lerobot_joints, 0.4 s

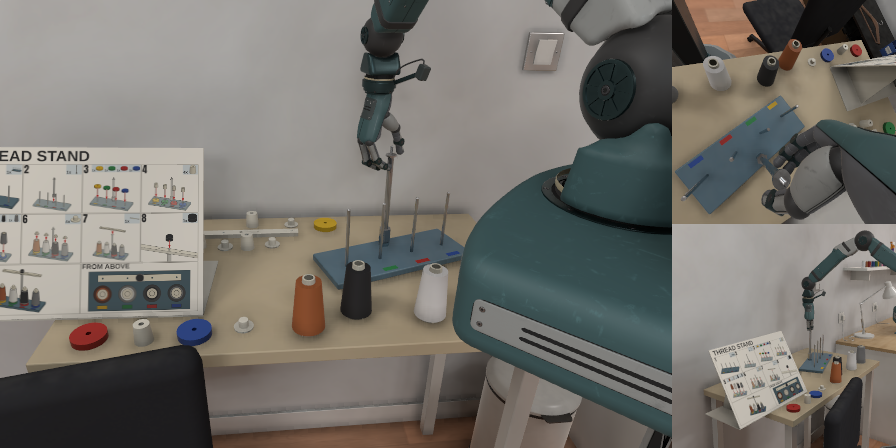R joints 32 46 88 47 -104, 503 -323 1004, -19 -57 -80, 25 76 -60, 29, tips 15 24 125, 24 68 125, 6 69 125. Torso joints 760. Base. Camera 22 497 1309, 54 -72 -44, -79 -61 3
{"j1.pos": 32.4, "j2.pos": 45.6, "j3.pos": 87.6, "j4.pos": 46.7, "j5.pos": -104.1, "grip.pos": 30, "thumb_x.pos": 15.1, "thumb_y.pos": 24.4, "thumb_z.pos": 124.7, "index_x.pos": 23.7, "index_y.pos": 68.2, "index_z.pos": 124.9, "middle_x.pos": 6.1, "middle_y.pos": 68.8, "middle_z.pos": 125.0, "t1.pos": 760.0, "forward.pos": 0.0, "left.pos": 0.0, "turn_left.pos": 0.0}

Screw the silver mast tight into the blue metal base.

{"j1.pos": 33.3, "j2.pos": 41.8, "j3.pos": 95.1, "j4.pos": 43.1, "j5.pos": -153.9, "grip.pos": 27, "thumb_x.pos": 15.1, "thumb_y.pos": 27.4, "thumb_z.pos": 123.7, "index_x.pos": 23.7, "index_y.pos": 66.2, "index_z.pos": 124.9, "middle_x.pos": 6.1, "middle_y.pos": 66.8, "middle_z.pos": 125.0, "t1.pos": 760.0, "forward.pos": 0.1, "left.pos": 0.0, "turn_left.pos": 0.0}
